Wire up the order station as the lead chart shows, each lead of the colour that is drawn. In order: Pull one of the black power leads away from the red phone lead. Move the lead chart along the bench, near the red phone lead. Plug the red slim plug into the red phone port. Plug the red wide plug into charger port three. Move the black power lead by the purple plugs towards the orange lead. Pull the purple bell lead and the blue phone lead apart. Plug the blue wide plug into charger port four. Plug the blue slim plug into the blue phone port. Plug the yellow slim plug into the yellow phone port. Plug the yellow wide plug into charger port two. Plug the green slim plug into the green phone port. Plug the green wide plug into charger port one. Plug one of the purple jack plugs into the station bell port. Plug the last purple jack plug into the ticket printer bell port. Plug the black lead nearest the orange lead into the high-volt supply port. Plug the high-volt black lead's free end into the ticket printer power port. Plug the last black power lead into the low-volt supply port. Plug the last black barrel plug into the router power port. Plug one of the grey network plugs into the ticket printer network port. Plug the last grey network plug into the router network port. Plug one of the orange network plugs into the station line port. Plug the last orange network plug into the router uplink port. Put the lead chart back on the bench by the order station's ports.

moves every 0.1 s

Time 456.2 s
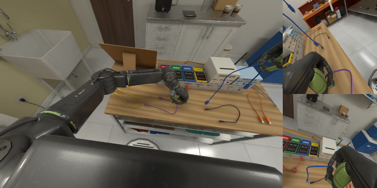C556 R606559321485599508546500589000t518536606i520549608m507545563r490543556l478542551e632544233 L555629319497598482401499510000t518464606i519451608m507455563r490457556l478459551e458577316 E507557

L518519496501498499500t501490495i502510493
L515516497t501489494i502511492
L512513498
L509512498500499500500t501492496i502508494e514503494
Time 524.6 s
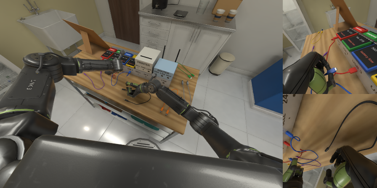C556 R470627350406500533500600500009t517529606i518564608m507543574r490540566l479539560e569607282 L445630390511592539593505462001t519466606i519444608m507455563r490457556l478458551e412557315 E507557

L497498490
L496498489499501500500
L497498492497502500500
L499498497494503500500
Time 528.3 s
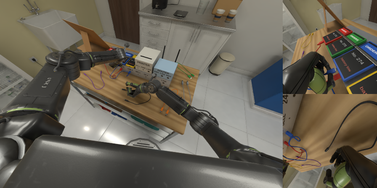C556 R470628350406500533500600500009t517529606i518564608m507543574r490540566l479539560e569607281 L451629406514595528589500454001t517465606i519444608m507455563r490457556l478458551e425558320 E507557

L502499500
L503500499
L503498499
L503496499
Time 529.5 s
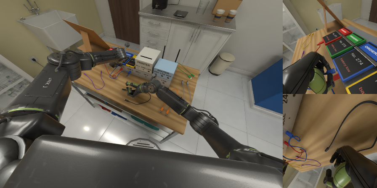C556 R470628351406500533500600500009t517529606i518564608m507543574r490540566l479539560e569607282 L452629406514595529589500455001t516465606i519444608m507455563r490457556l478458551e427559320 E507557

L504498502502494497500
L506497502502493496500
L507497502501494496500
L507497503501496497500
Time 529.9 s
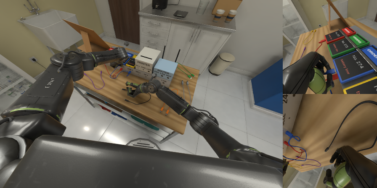C556 R470628351406500533500600500009t517529606i518564608m507543574r490540566l479539560e569607282 L453629407516593532593496464001t515465606i518444608m507455563r490457556l478458551e429560321 E507557

L507498503501497499500t506480487i505520486
L506498504
L505498505500499499500
L505496506
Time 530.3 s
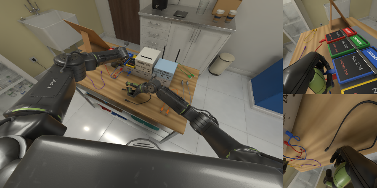C556 R470628351406500533500600500009t517529606i518564608m507543574r490540566l479539560e569607282 L453629408516593532594495467001t515465606i519444608m507455563r490457556l478458551e431560321 E507557

L505496505500499500500
L505496504
L506496504
hold
L505497504
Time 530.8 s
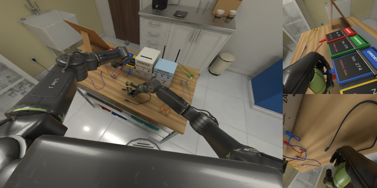C556 R470628351406500533500600500009t517529606i518564608m507543574r490540566l479539560e569607282 L454629408515593533595496468001t515465606i519444608m507455563r490457556l478458551e432561322 E507557

hold
hold
L503497502
L502497500
L501498499e500495501
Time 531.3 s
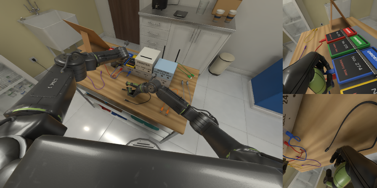C556 R470628351406500533500600500009t517529606i518564608m507543574r490540566l479539560e569607282 L453629408516593533594496467001t515465606i519444608m507455563r490457556l478458551e431560321 E507557

L501498498t507479487e499496500
L500498497
hold
hold
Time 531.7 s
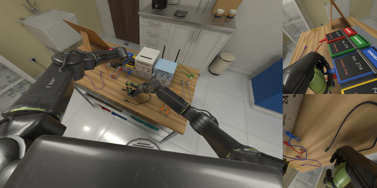C556 R470628350406500533500600500009t517529606i518564608m507543574r490540566l479539560e569607281 L453629407516593533594496467001t517465606i519444608m507455563r490457556l478458551e429559321 E507557

L501498499t504484491i503515491
L501498500t501494497i501506497
Lt500501500i500499500
Lt500503500i499497500
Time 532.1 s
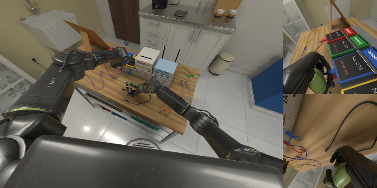C556 R470628350406500533500600500009t517529606i518564608m507543574r490540566l479539560e569607282 L453629407516593533594496467003t516466607i518442608m507455563r490457556l478458551e430559321 E507557

Lt501505501i500496499
Lt501509501i499491499m500501505r500502504l500501504
Lt501506500m500501506r500501504l500501503
Lt500501499i499496500m499500506r500502507l501502506
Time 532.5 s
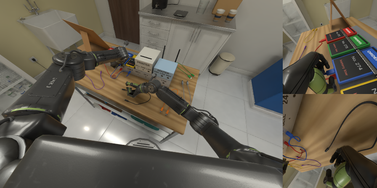C556 R470628350406500533500600500009t517529606i518564608m507543574r490540566l479539560e569607281 L453629407516593533594495467015t517474607i517434607m507456568r490459560l478459554e430559321 E507557

L500497497m499500506l500500503
L499490494m500501505r500500503l500500503
L497484491t500499500m500500502r500500502l500500502
L493483485m500500502r500500502
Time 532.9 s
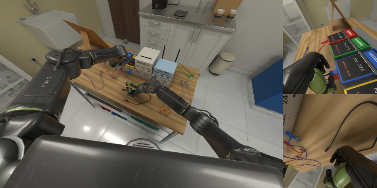C556 R470628350406500533500600500009t517529606i518564608m507543574r490540566l479539560e569607281 L452625404516593533594496467012t517472606i517434608m506456573r490459564l478460558e426557320 E507557

L490487479
L489489477r500500501l501500501
L490490477r500500501e478489493
L492491480
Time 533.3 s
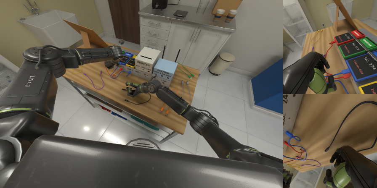C556 R470628350406500533500600500009t517529606i518564608m507543574r490540566l479539560e569607281 L447621395516593533594496467012t517472606i517434608m506456574r490460566l479460559e415552317 E507557

L494493484l500501501
L498496491
hold
hold
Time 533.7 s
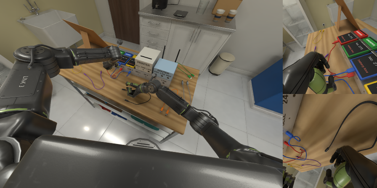C556 R470628350406500533500600500009t517529606i518564608m507543574r490540566l479539560e569607281 L446619392516593533594496467012t517472606i517434608m506456574r490460566l479461560e411551316 E507557

R507492493 L499492496
R514486486 L498486493
R521482482502500499500 L497482491500500499500
R526480482504499497500 L497481490
